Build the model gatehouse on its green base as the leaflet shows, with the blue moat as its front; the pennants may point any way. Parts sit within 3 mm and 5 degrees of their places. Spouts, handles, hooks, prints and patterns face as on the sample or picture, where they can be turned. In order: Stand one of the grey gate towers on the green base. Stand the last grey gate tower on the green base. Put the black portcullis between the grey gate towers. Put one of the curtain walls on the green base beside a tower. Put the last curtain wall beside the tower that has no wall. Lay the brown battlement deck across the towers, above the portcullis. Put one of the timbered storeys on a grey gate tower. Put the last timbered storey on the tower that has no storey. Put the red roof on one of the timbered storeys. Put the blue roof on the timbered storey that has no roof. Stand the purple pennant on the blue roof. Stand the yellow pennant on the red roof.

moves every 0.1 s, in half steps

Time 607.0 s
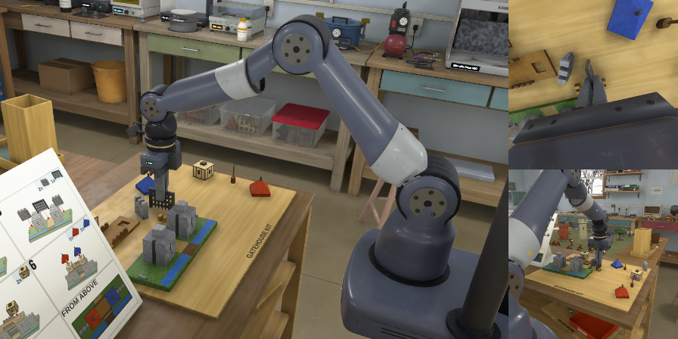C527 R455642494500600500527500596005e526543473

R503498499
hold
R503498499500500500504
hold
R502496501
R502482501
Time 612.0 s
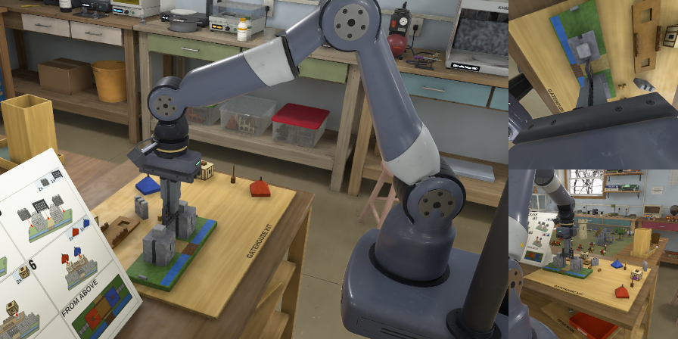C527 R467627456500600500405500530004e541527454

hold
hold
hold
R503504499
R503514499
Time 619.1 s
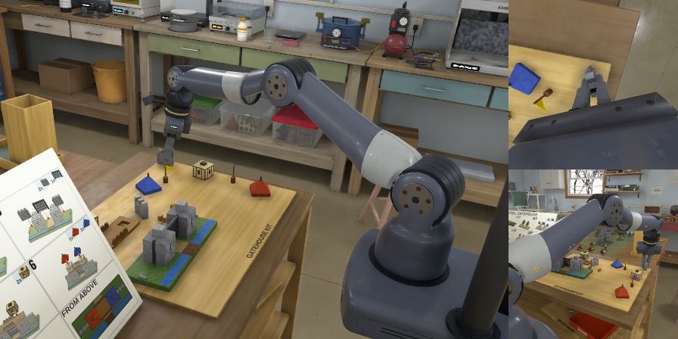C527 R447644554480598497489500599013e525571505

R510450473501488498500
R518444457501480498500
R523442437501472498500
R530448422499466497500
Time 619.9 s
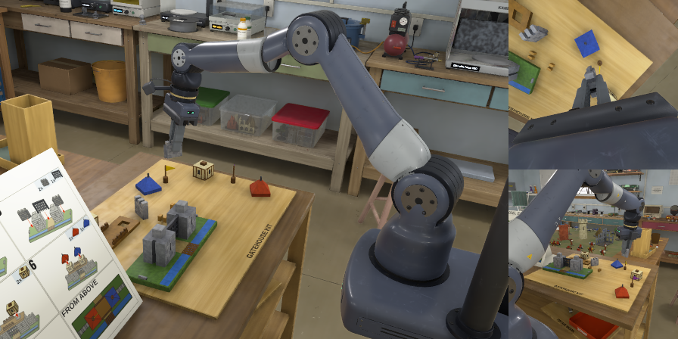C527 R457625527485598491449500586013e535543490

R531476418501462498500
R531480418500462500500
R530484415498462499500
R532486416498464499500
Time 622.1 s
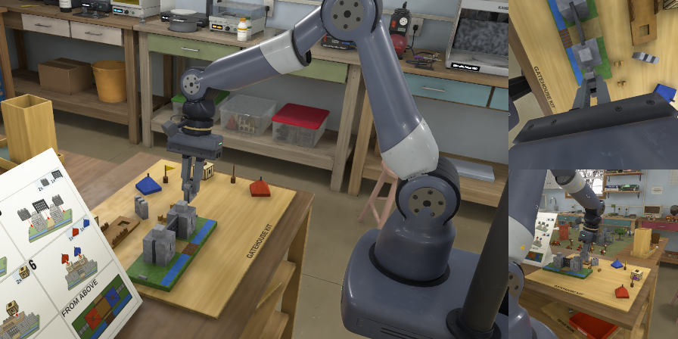C527 R474628479494598480404500529013e546526469

R502510501
R500510500
hold
R502500501
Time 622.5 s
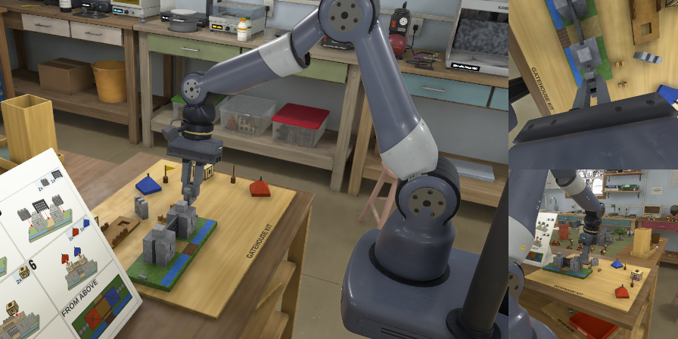C527 R474630479494598480404500529013e545527469

hold
hold
R503504499
R503514499
R501526498
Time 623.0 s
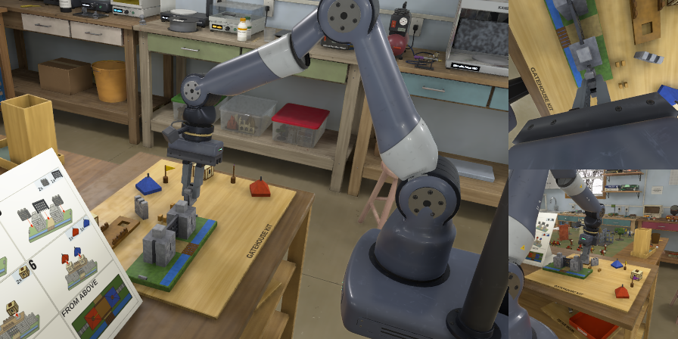C527 R474632479494598480404500529013e544527469

R501534498
R502536497
R501532498
R501526498
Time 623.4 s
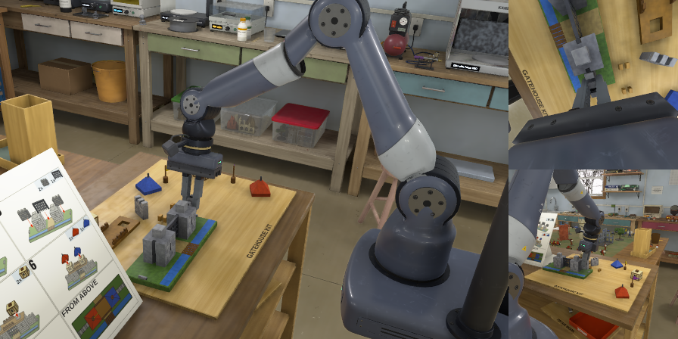C527 R474638479494598480404500529013e540530470

R502518501
R503510499
R502506501
hold
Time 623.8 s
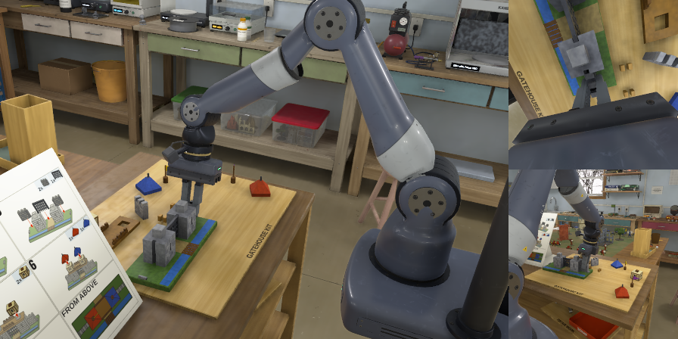C527 R474642479494598480404500530013e539531471

hold
R502500501500500500510
R503500499500500500509
hold
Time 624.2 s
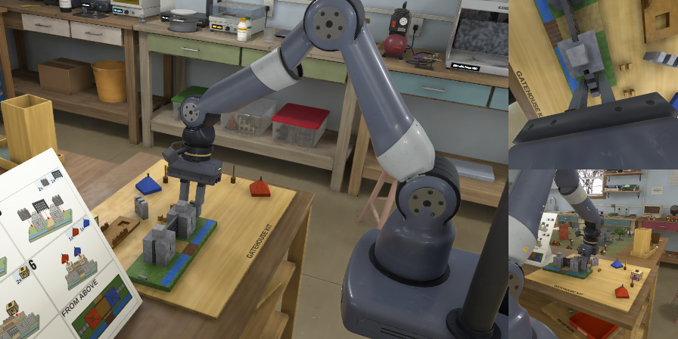C527 R474643479494598480404500530022e539531471

R500498500
R500496500
R502484501
R502466501
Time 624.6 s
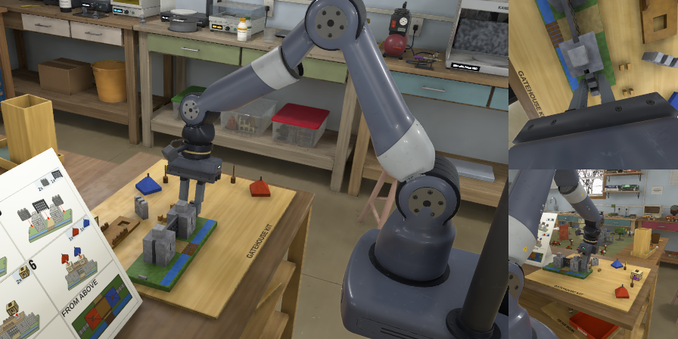C527 R474640479494598480404500529022e540531470

R500446500500498500500
R497434501502494501509
R485446505503484502500
R473468509508472503500
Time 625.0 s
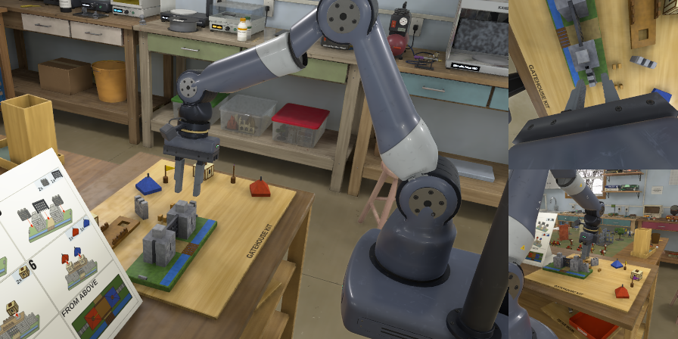C527 R472629479494598481402498521031e544528469

R468488510508466503500
R468494510508466503500
R468498510510466504500
R468502510510466504500
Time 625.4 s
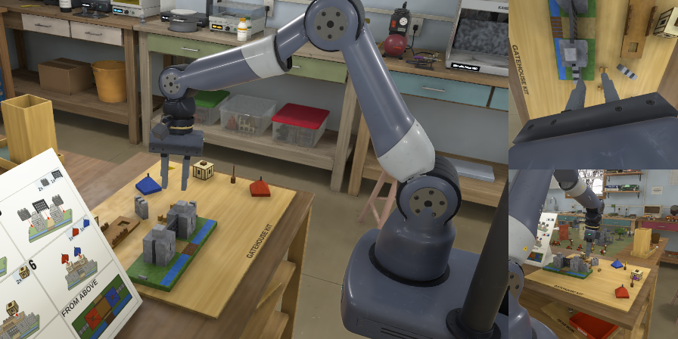C527 R464628481496599487400496495031e539531469

R468504510508466503500
R468506510508466503500
R468506510508466503500
R466508512509466501500
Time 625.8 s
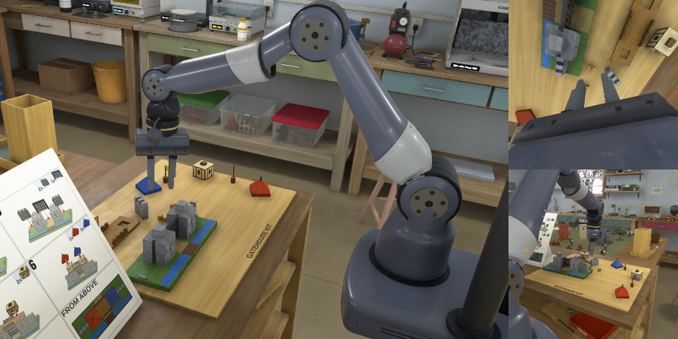C527 R456629484498600492405496469031e533536469

R468510510507466500500
R468512510507466500500
R468512510507466500500
R468514510507468500500
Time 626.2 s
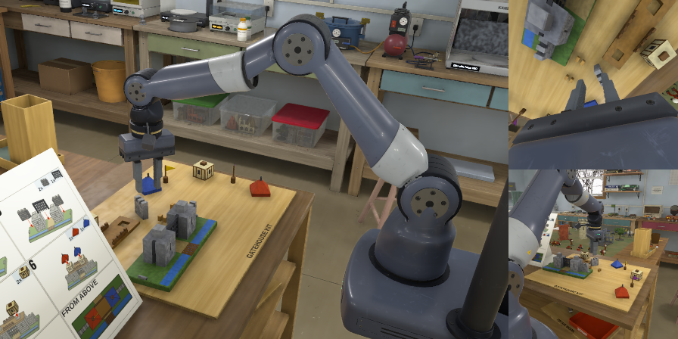C527 R449632486500600498416499445031e526543469

R474518507504474500500
R481520507504480500500
R492520505502488501500
R499518502
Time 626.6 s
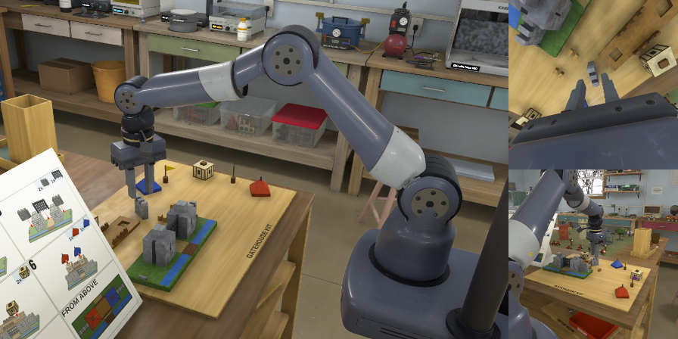C527 R445637487500600500424500435031e522548470

R503512499500500500500
R503502499
hold
hold
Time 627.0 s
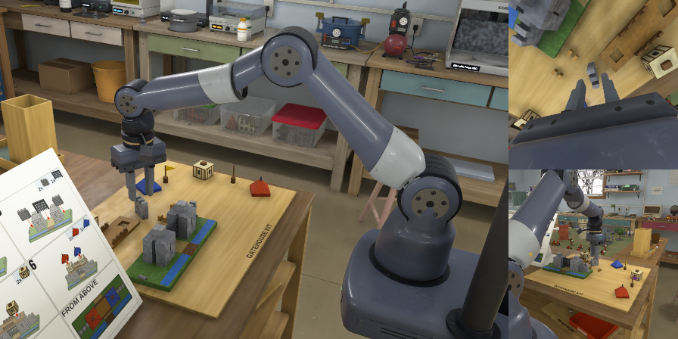C527 R445638487501600500424500435031e521548470

R503514499
R503528499501500503500
R501532498
R503524499500500500493
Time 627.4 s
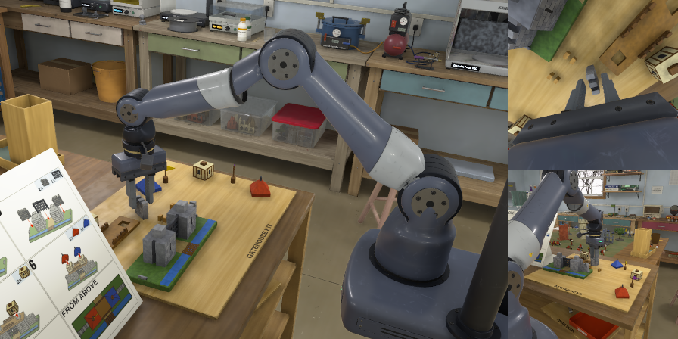C527 R445643487500600500424500435031e520550470

R502516501500500500500
R502508501499500502493
R502502501500500500493
R502500501500500500493
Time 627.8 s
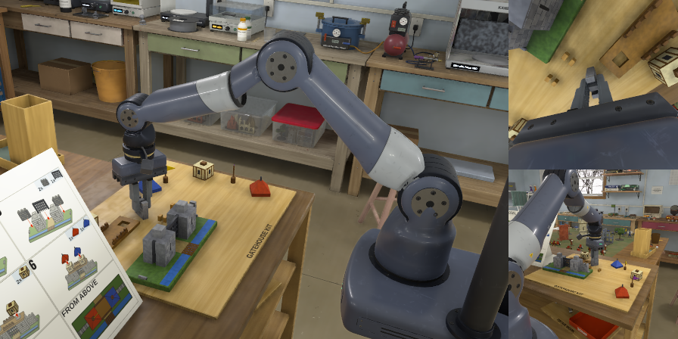C527 R445645487500600500424500435013e519551470

R503498499500500500493
R503498499500500500495
hold
R502498501500500500495
R503496499
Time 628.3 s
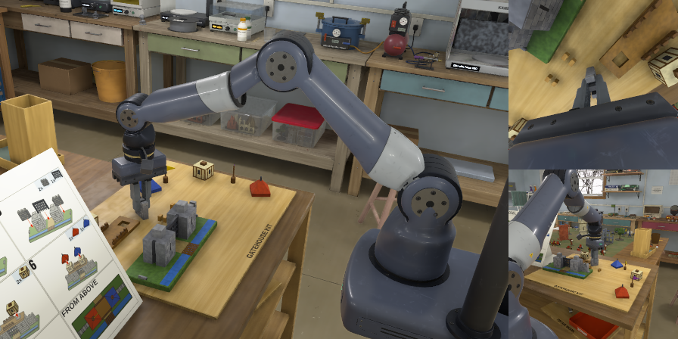C527 R445645487500600500424500435013e519551470

R503484495499504502500
R506470487499508502500
R510458473500514500500
R513450456501522498500
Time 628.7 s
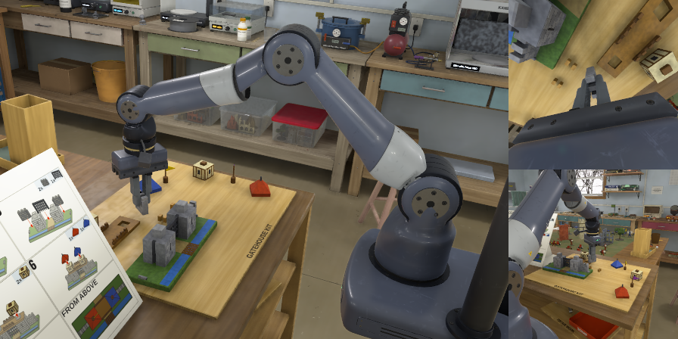C527 R446639482500600500419500442013e522547468

R516446444501530498500
R519448436498534499500
R521452433498536499500
R521456433500536500500
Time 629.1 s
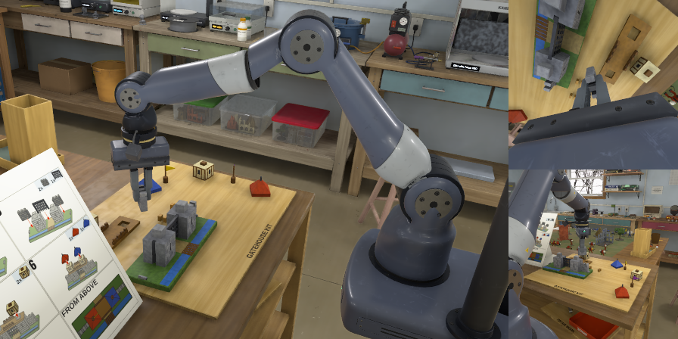C527 R450629470500600500408500462013e527539461

R522460431500536500500
R521464433500536500500
R521468433500536500500
R521470433498536499500
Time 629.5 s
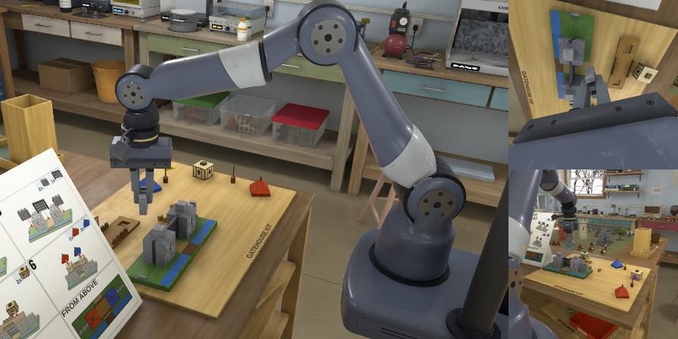C527 R455621453500600500400500491013e533534454

R521474433498536499500
R521482433500536500500
R521494433500536500500
R519504436500534500500
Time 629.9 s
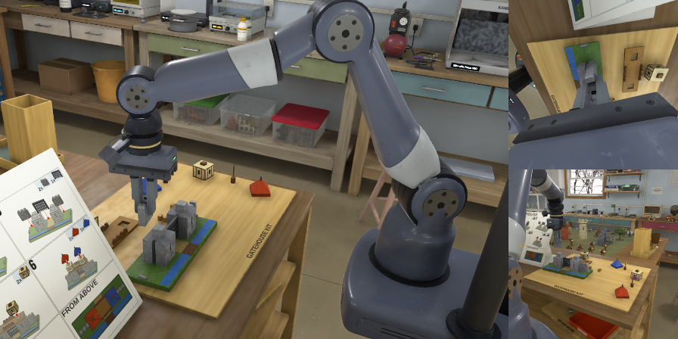C527 R458618440500600500401500515013e537531448

R515522453500526500500
R509534470500518500500
R506534487
R502524497
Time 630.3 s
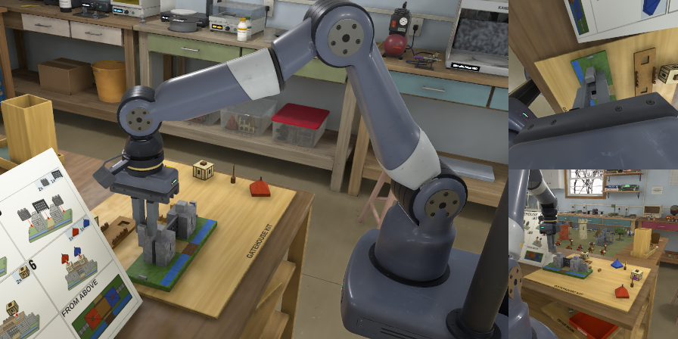C527 R460625433500600500404500529013e536532444

R502512501
R503502502
hold
hold
R502504501499500502500
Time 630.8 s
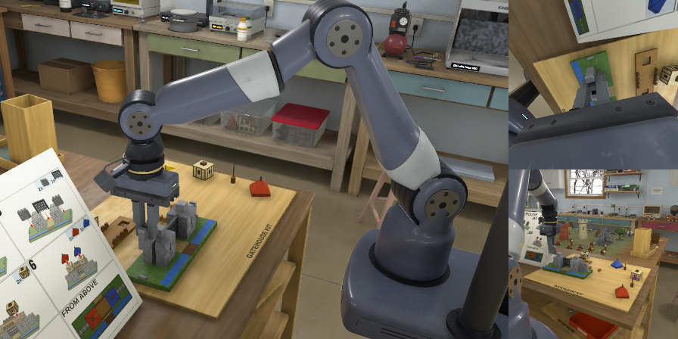C527 R461626433500600500404500529013e536532444

R503508499
R503510499
R502510501
R502510501
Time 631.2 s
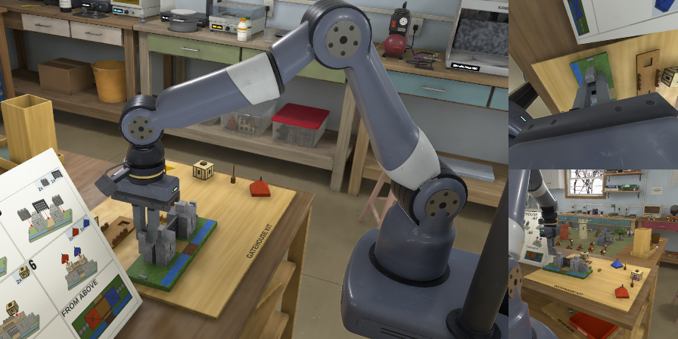C527 R461628433500600500404500529013e535532444

R502508501
R503504502
R503502502
hold
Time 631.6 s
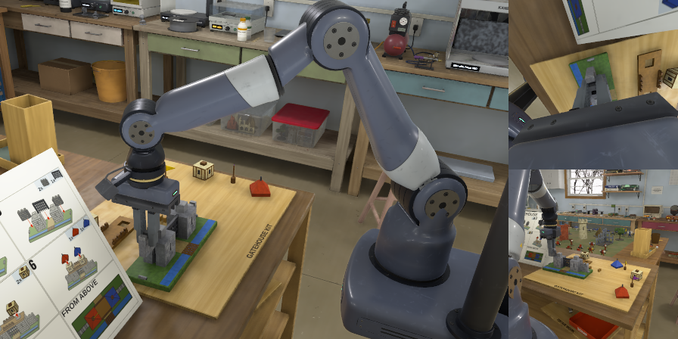C527 R461630433500600500404500529013e535533444

R502498501
R502498501
R502504501
R502512501
R503524502
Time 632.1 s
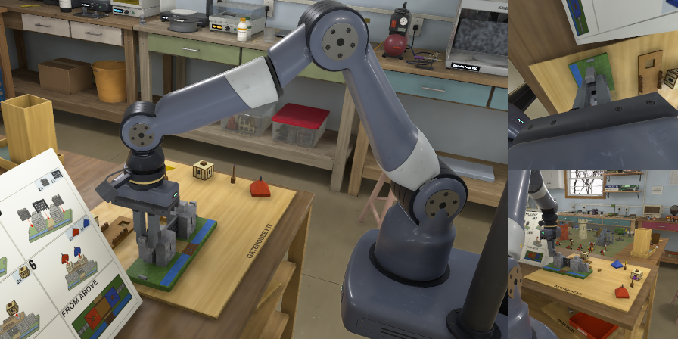C527 R460631433500600500404500529013e534533444

R504534505
R502536504
R502532504
R503524502
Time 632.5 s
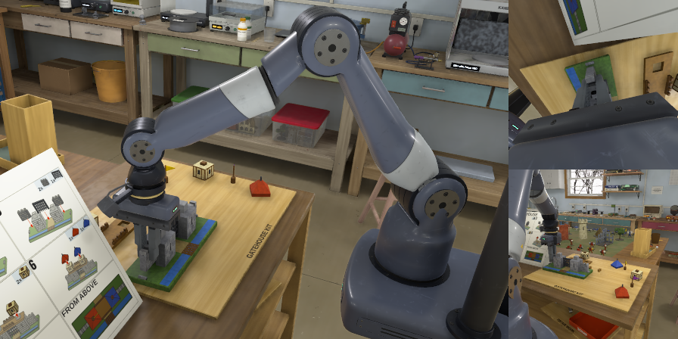C527 R461639433500600500404500529013e531536444

R503516502
R502510501
R502506501
hold
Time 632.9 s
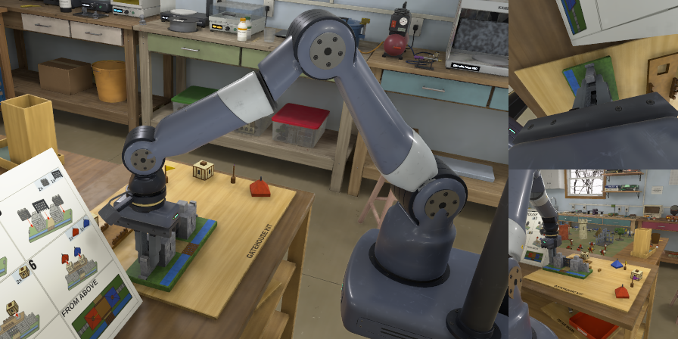C527 R461642433500600500404500529013e530537444

hold
R502498501500500500510
R502498501500500500509
hold
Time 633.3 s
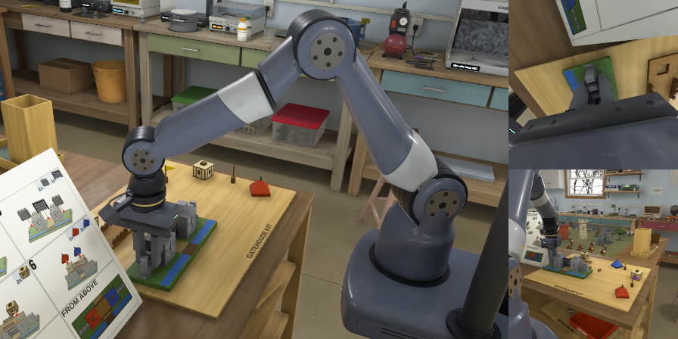C527 R461642433500600500404500529022e530537444

hold
R502496501
R502484501
R502466501
R503444502
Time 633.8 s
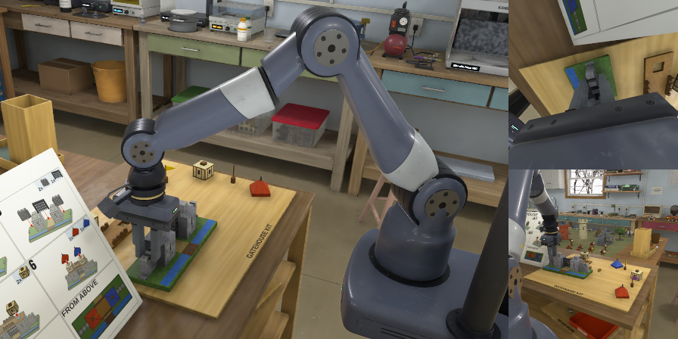C527 R461637433500600500404500529022e531536444

R499430506498500499540
R483426523
R464432541500502500500
R449464558
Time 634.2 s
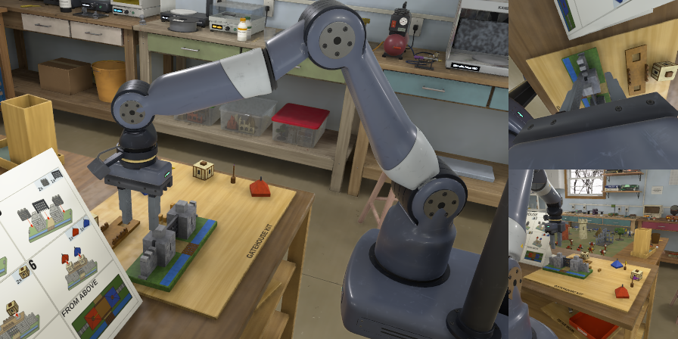C527 R455623439500600499405500530049e534533447

R440500569
R437526574500502500500
R440542569
R445554562502502501500
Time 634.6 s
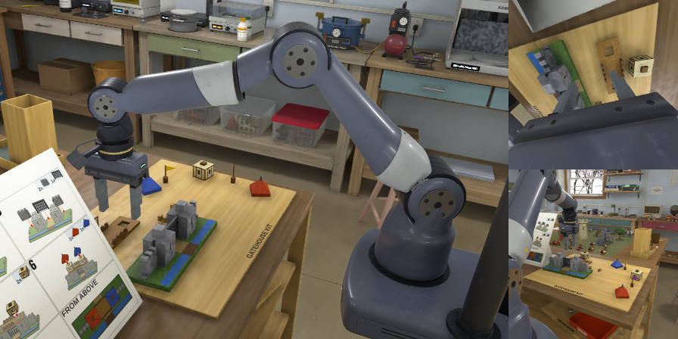C527 R441629454501600499405501531062e523544453

R449560558
R463556543
R480550528
R493534512
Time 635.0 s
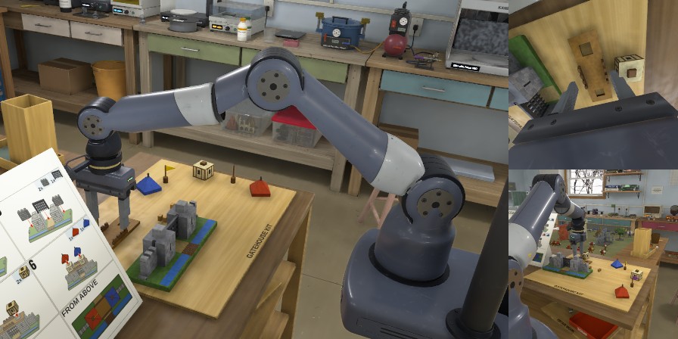C527 R434641462500600500405500531062e514556458

R500522504
R502510501
hold
R503498499
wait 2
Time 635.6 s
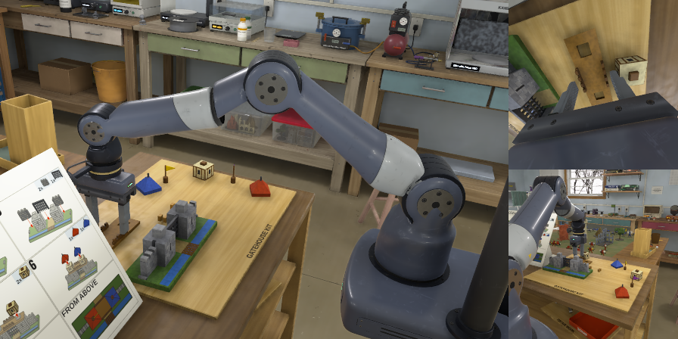C527 R434643462500600500405500531062e513557458

hold
R503506499
R503516499499502502500
R502518501
R502512501
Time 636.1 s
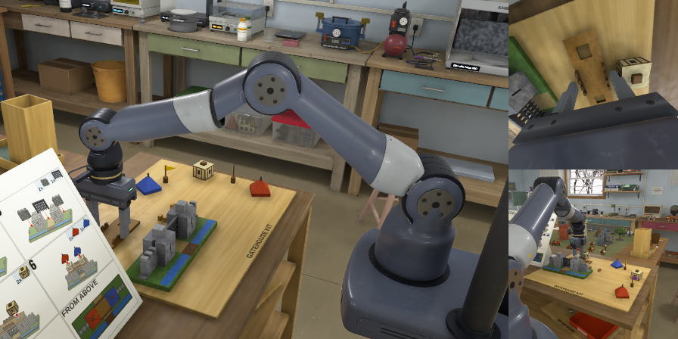C527 R434646462500600500405500532062e513558458

R502508501
R502506501
hold
hold
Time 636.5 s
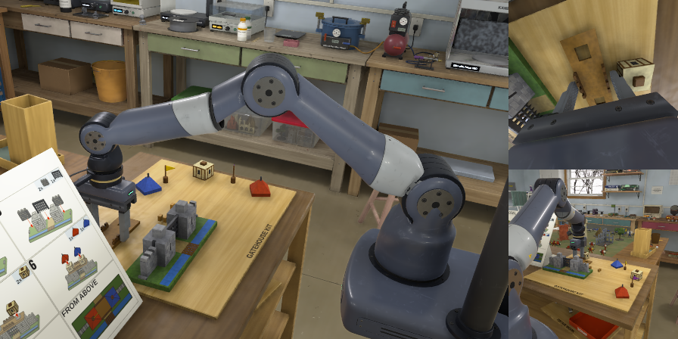C527 R434648462500600500405500532062e512559458

R504498500500500500493
hold
R502498501500500500493
R502498501500500500493
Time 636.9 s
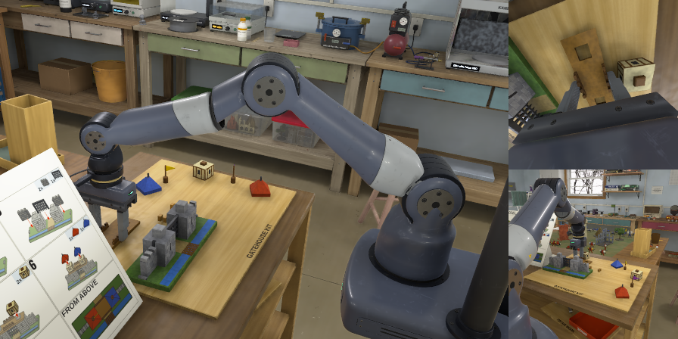C527 R434648462500600500405500532053e512559458

hold
hold
R502498501500500500493
R502498501500500500504
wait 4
R502482501
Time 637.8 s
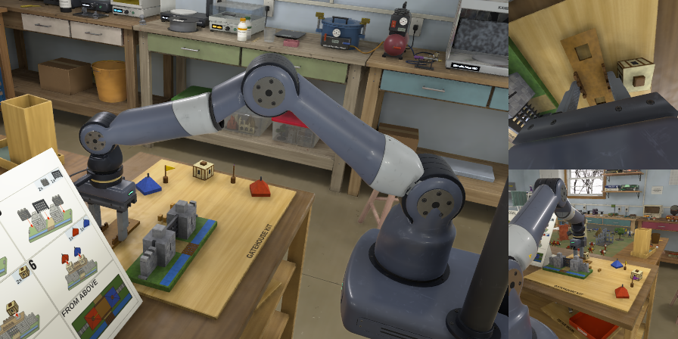C527 R434648462500600500405500532052e512559458

R503464499
R504444500
R510428499
R528420496
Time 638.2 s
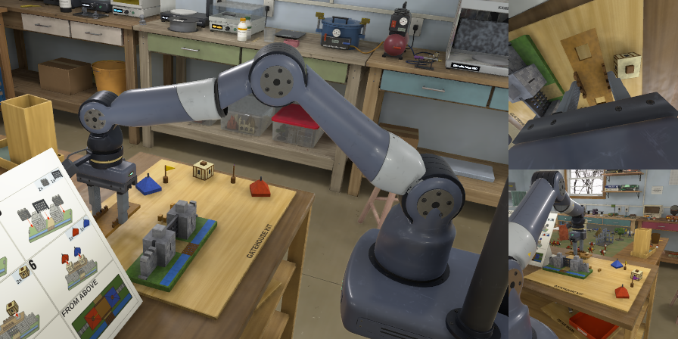C527 R435635462500600500405500532052e515554458

R552420492500498500500
R571432488
R585446485498498499500
R593462483499498497500
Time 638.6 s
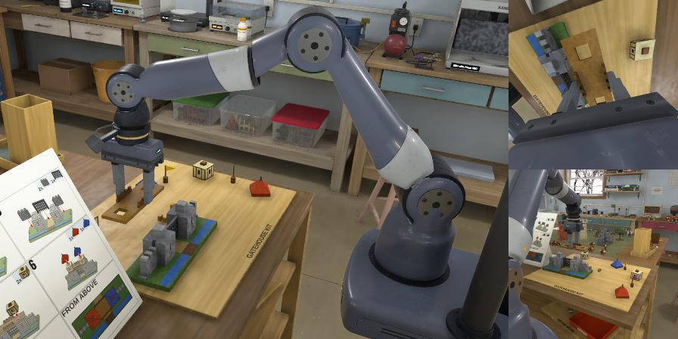C527 R451622459499600499405500531052e529538456

R596476482
R582494486
R561508489
R534516495498498499500
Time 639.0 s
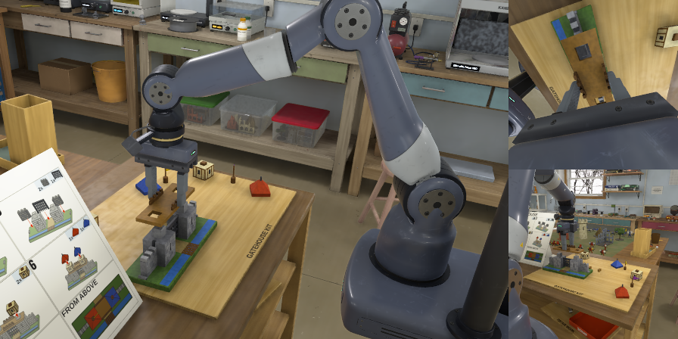C527 R467622456500600500405500530052e542527454

R517516499
R506508501500500500500
R503502499
hold
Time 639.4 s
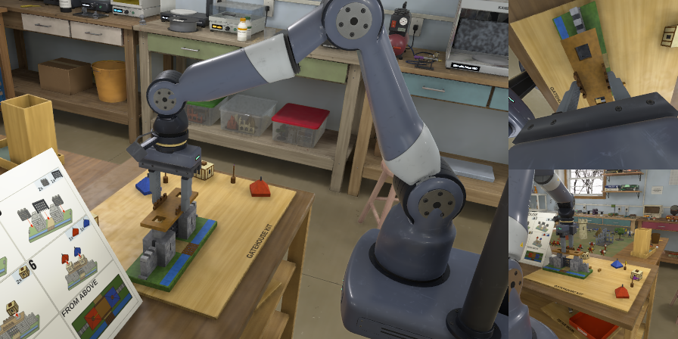C527 R468624456500600500405500530052e542527454

hold
R501504503
R501510503501500503500
R502512501
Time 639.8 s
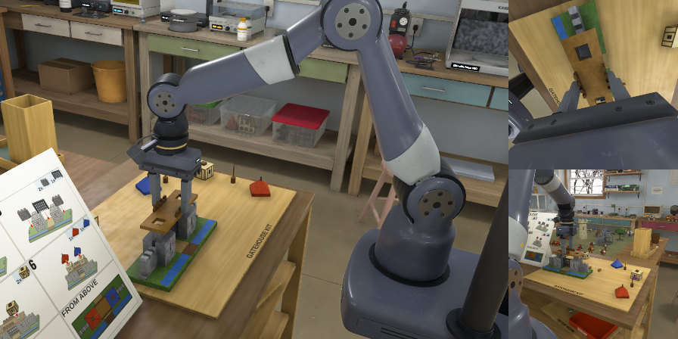C527 R467625456499600500405499530052e542527454

R503510499
R502510501
R502508501
R502504501
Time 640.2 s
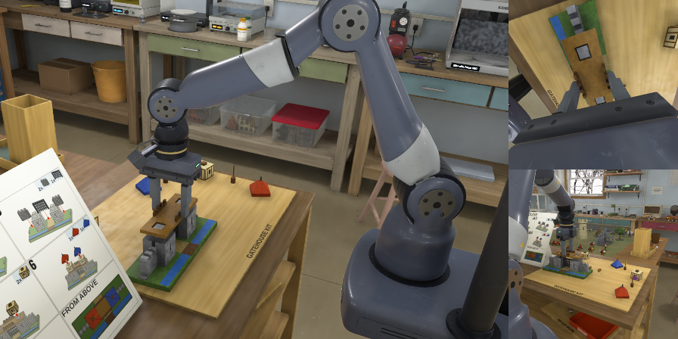C527 R467627456499600500405499530052e541528454

hold
hold
R502508501
R503516499
R503516499
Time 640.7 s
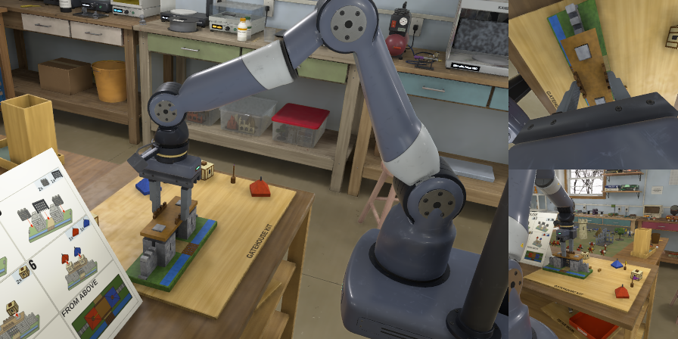C527 R467630456499600500405499530052e540528454

R502510501
hold
hold
R502500501500500500510
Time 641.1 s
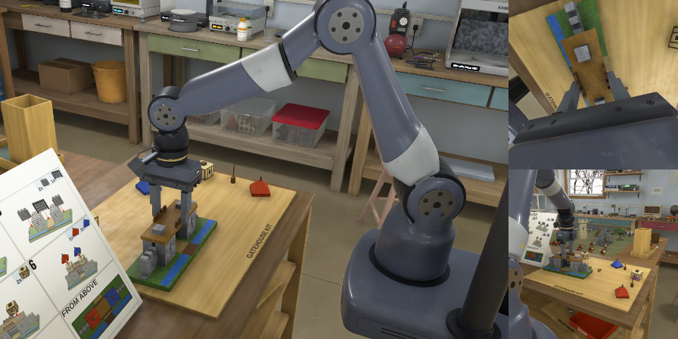C527 R467631456499600500405499530052e539529454

R502500501500500500509
hold
hold
R502496501
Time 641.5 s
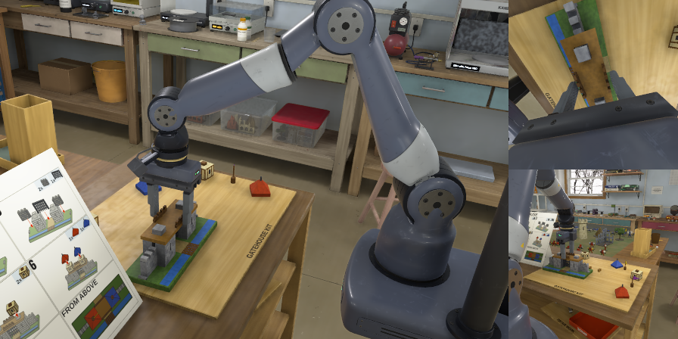C527 R467631456500600500405500530061e539529454

R502484501
R499470502
R480462506497502501500
R457464513494504501497
